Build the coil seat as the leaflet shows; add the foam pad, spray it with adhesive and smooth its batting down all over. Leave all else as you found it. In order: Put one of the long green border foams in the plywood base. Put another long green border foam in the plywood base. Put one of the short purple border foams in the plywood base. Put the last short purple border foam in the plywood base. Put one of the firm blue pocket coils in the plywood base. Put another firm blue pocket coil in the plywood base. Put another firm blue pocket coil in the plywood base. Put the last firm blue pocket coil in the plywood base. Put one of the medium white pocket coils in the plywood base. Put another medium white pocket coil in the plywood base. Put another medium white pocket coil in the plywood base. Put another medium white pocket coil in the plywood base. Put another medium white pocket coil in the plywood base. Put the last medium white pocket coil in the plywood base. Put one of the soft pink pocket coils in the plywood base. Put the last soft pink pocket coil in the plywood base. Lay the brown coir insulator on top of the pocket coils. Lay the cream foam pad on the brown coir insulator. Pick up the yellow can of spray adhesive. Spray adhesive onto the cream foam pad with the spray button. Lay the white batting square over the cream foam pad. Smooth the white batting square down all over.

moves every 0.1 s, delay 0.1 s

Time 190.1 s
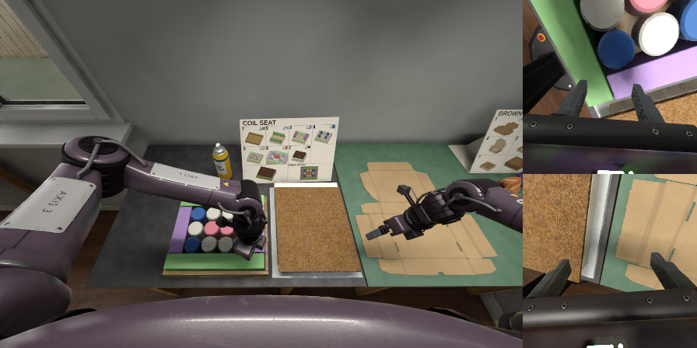C554 R597673312479598505589517542110e627565249 L490677300500600500542500591061e425573305 E500554

R483510511504466497500e492509526
R486507512504468497500e492506524
R490505511504470496500e491505525
R493503511503471495500e491502523
R495501511503474495500e491499523
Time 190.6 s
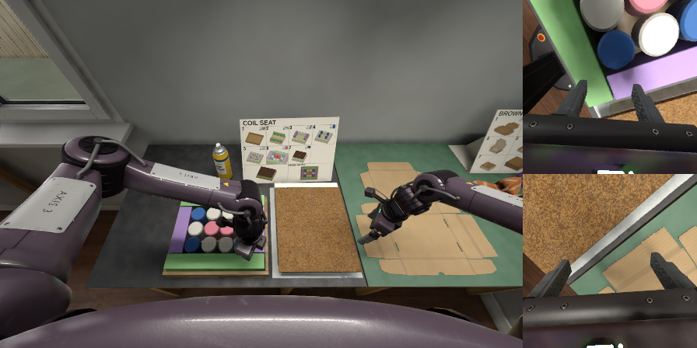C554 R590678319484599500548507587110e622567262 L490677300500600500542500591061e425573305 E500554

R497500511503477495500e492498519
R499499510502479495500e492498518
R500498508501482496500e493498515
R500497507501486497500e494498512
R500497505501489497500e495498510
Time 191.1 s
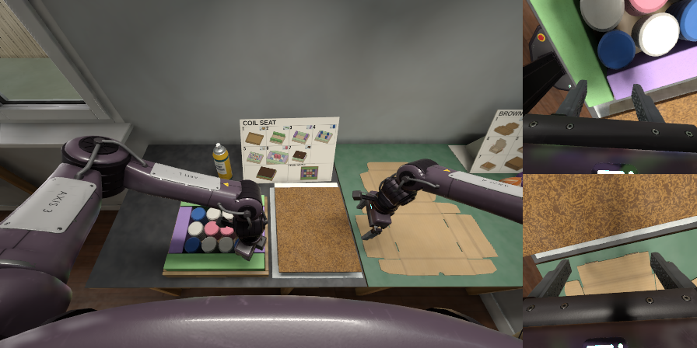C554 R590678325493600499509501600110e619566270 L490677300500600500542500591061e425573305 E500554

R501498503501492498500e496498508
R500498502501496499500
hold
hold
hold
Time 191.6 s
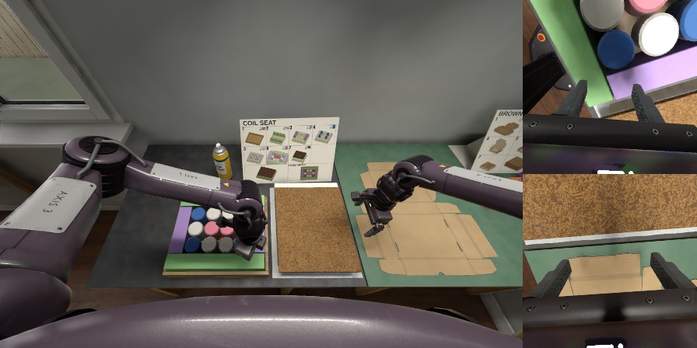C554 R590678327496600500499500600110e618565271 L490677300500600500542500591061e425573305 E500554

hold
hold
R498499499
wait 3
L507499510500494499540
L516499522500489499540
L522499529500485499540
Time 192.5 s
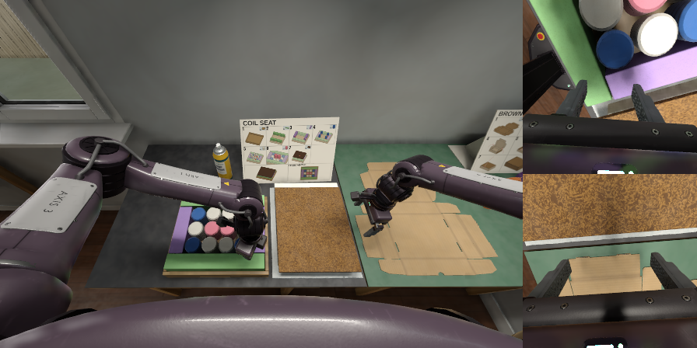C554 R590678327496600500499500600110e619565272 L493677304501600500536499593061e428574306 E500554

L525499533500483499540
L525499535499482498540
L523499533500483498533
L518501526500487498500
L513502517500491499500
